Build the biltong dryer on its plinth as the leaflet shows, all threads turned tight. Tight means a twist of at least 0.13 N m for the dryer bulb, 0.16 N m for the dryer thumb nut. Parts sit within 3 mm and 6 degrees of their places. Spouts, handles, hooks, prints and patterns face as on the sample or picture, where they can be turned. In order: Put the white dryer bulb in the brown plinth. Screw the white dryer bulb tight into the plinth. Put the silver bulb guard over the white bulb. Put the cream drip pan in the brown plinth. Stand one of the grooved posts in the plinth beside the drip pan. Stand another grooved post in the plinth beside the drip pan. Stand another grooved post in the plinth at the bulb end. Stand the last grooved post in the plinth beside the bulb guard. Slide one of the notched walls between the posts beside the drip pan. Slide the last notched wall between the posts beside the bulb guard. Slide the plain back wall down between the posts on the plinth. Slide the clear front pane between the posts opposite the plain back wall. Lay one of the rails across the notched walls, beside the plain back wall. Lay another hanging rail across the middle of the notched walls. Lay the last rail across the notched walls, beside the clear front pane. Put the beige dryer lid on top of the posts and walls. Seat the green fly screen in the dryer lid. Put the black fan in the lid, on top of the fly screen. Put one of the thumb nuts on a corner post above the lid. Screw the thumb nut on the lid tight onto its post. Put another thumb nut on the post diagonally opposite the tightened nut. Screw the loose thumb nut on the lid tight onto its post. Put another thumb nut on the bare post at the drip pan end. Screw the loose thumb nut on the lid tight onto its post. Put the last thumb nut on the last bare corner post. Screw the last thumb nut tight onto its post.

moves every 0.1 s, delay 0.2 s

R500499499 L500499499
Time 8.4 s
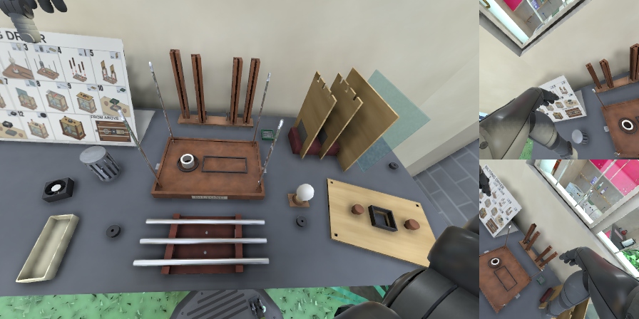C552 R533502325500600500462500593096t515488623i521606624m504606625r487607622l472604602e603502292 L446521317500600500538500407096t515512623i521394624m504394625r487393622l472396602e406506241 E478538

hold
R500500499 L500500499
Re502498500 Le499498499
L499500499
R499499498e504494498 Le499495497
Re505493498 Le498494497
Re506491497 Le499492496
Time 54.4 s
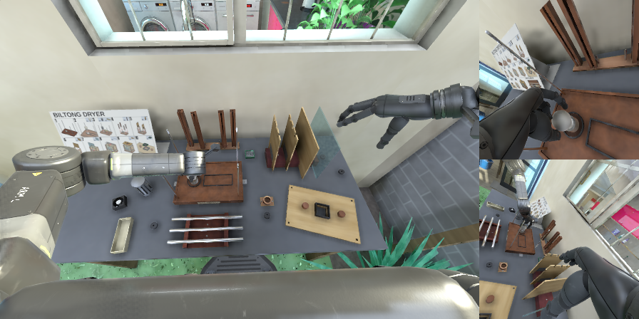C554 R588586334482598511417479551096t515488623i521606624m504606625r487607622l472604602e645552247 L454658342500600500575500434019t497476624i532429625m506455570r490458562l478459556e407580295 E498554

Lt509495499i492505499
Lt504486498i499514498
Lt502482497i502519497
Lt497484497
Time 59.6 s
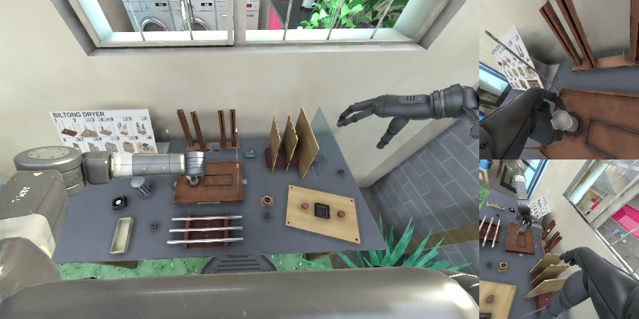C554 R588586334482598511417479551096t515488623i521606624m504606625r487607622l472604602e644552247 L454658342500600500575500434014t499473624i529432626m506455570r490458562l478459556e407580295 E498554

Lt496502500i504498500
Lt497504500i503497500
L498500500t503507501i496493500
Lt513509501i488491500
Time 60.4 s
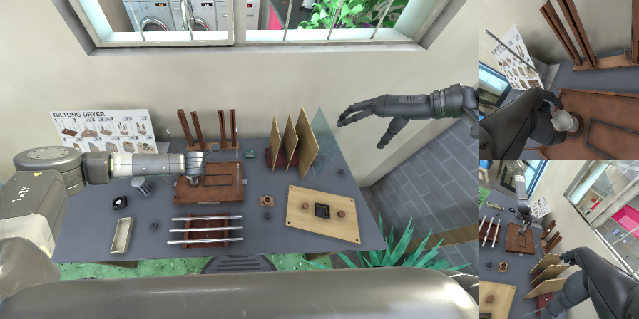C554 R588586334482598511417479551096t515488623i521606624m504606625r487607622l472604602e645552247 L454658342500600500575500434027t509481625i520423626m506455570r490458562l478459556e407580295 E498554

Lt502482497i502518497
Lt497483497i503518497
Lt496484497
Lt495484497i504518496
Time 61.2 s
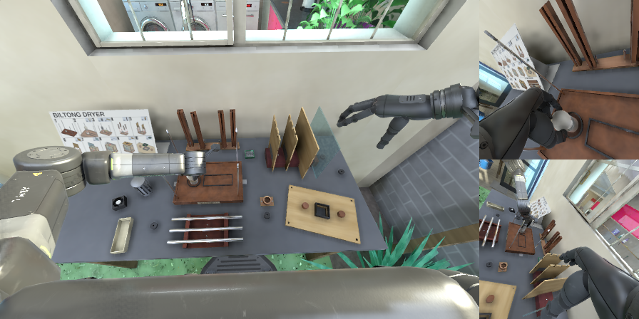C554 R588586334482598511417479551096t515488623i521606624m504606625r487607622l472604602e644552247 L454658342500600500575500434021t508477624i520428626m506455570r490458562l478459556e407580295 E498554

Lt500478498i501520495
Li498519496
Lt497497500i504503500
Lt497501500i504499500
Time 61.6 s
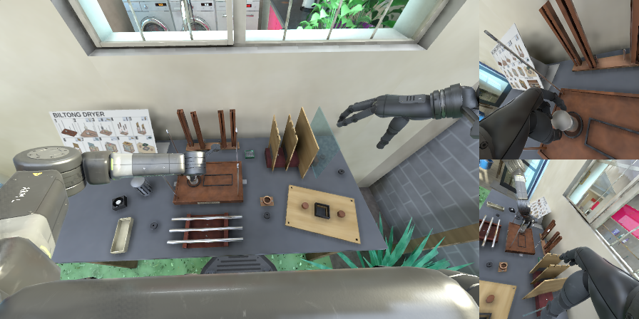C554 R588586334482598511417479551096t515488623i521606624m504606625r487607622l472604602e644552247 L454658342500600500575500434012t497472624i531434625m506455570r490458562l478459556e406580295 E498554

Lt497503500i505498500
Lt501505501i500495500
L500500500t509508500i491491500
Lt517509500i482490500
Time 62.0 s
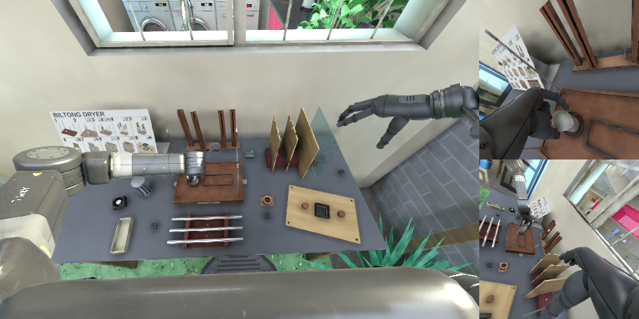C554 R588586334482598511417479551096t515488623i521606624m504606625r487607622l472604602e645552247 L454658342500600500575500434014t493473624i536433626m506455570r490458562l478459556e407580295 E498554

Lt520507500i481493500
Lt514502499i487500499
Lt507492499i495510499
Lt502483497i500517497
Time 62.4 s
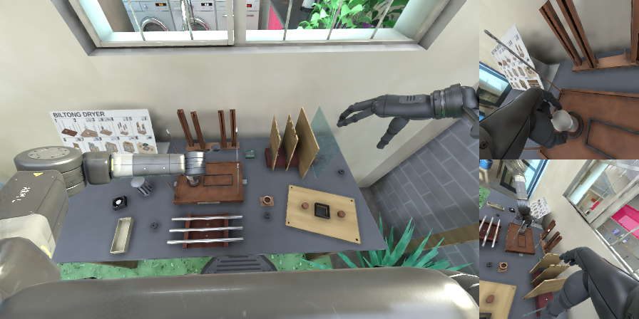C554 R588586334482598511417479551096t515488623i521606624m504606625r487607622l472604602e645552247 L454658342500600500575500434028t512482625i517422626m506455570r490458562l478459556e407580295 E498554

Lt501482497i502518497
Lt497484497i503518497
Lt496484496i504518496
Lt495483496i506518496
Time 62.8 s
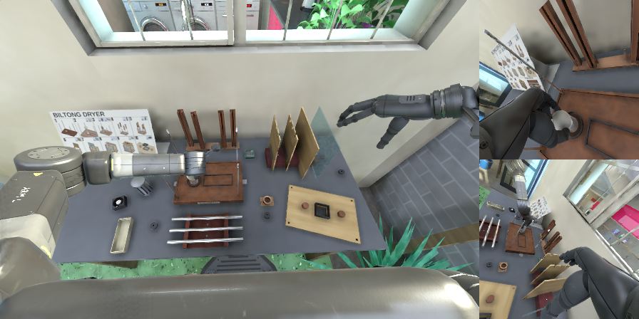C554 R588586334482598511417479551096t515488623i521606624m504606625r487607622l472604602e645552247 L454658342500600500575500434022t516478624i514426625m506456570r490458562l478459556e407580295 E498554

Lt495482496i506519495
Lt495480497i505519495
Lt497479498i504520496
Lt499478498i502520496
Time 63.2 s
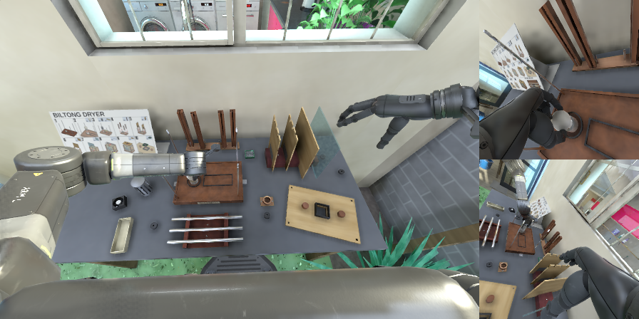C554 R588586334482598511417479551096t515488623i521606624m504606625r487607622l472604602e644552247 L454658342500600500575500434020t507477624i522428626m506455570r490458562l478459556e407580295 E498554

Lt502478498i500519496
Li497518495
Lt497499500i504500500
Lt496503500i504497500
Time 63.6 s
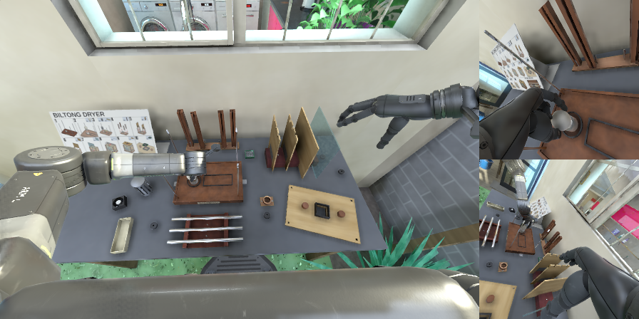C554 R588586334482598511417479551096t515488623i521606624m504606625r487607622l472604602e644552247 L454658342500600500575500434011t496471624i532435626m506455570r490458562l478459556e407580295 E498554

Lt499505500i502495500
Lt506507500i495492500
Lt515509501i486490500
Lt520509500i481492500
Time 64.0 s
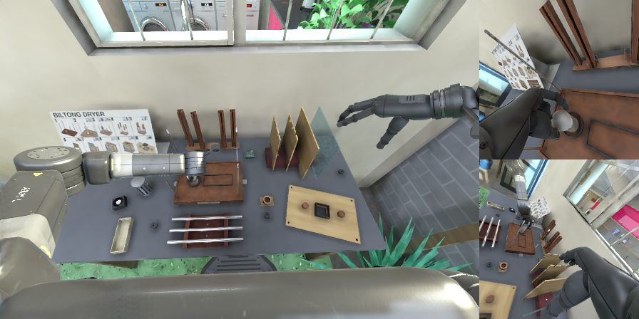C554 R588586334482598511417479551096t515488623i521606624m504606625r487607622l472604602e645552247 L454658342500600500575500434015t493474624i535432625m506455570r490458562l478459556e407580295 E498554

Lt516504500i484497500
Lt509496499i492506499
Lt504486498i499514498
Lt502482497i502518497
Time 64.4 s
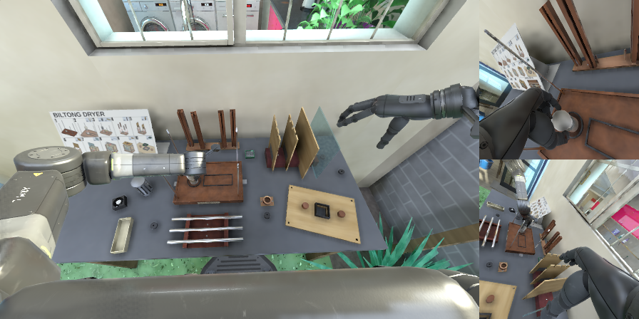C554 R588586334482598511417479551096t515488623i521606624m504606625r487607622l472604602e645552247 L454658342500600500575500434027t514482625i515423626m506455570r490458562l478459556e407580295 E498554

Lt497484497i502518497
Lt496484497i503518497
L499500499t496483497i505518496
Lt496482496i506518495
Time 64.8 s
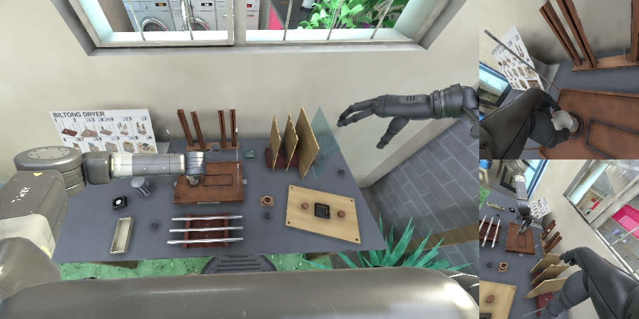C554 R588586334482598511417479551096t515488623i521606624m504606625r487607622l472604602e645552247 L454658342500600500575500434022t514478624i514427626m506455570r490458562l478459556e407580295 E498554

Lt496481496i505519495
Lt497479497i504519495
Lt499479498i503520496
Lt501478499i501520496
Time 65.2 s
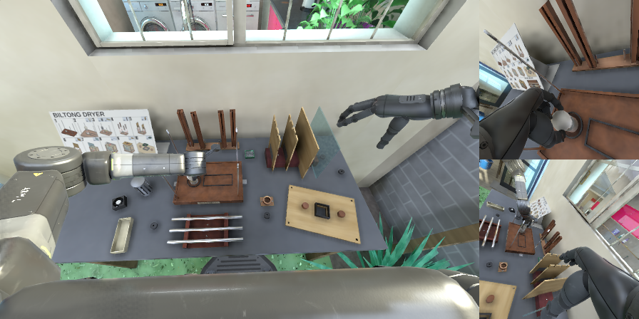C554 R588586334482598511417479551096t515488623i521606624m504606625r487607622l472604602e644552247 L454658342500600500575500434019t505477624i523429626m506455570r490458562l478459556e407580295 E498554

Li498519496
Lt497498500i503502500
Lt497502500i504498500
Lt498503500i504496500
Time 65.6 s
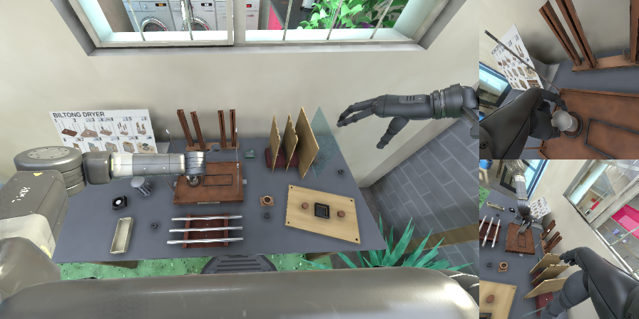C554 R588586334482598511417479551096t515488623i521606624m504606625r487607622l472604602e644552247 L454658342500600500575500434010t495470624i532435626m506455570r490458562l478459556e406580295 E498554

Lt502506500i498493499
Lt511509501i490491500
Lt519510500i482491500
Lt519507500i482494500
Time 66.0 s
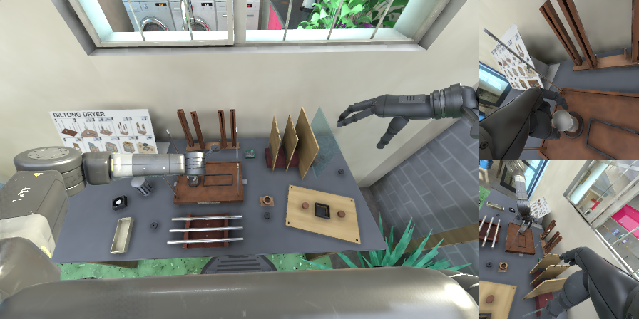C554 R588586334482598511417479551096t515488623i521606624m504606625r487607622l472604602e645552247 L454659342500600500575500434017t495475624i534430625m506455570r490458562l478459556e407580295 E498554

Lt512499499i488502500
Lt505490498i496511498
Lt502482497i501518497
Lt497483497i503519497
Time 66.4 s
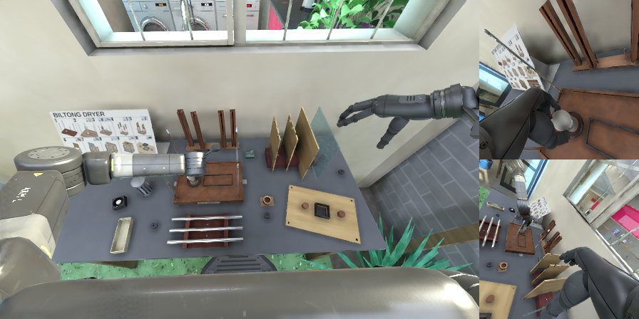C554 R588586334482598511417479551096t515488623i521606624m504606625r487607622l472604602e645552247 L454659342500600500575500434026t515481624i514424626m506455570r490458562l478459556e407580295 E498554

Li503518497
Lt496484496i504518496
Lt496483496i505518495
L499500499t496481496i506519495
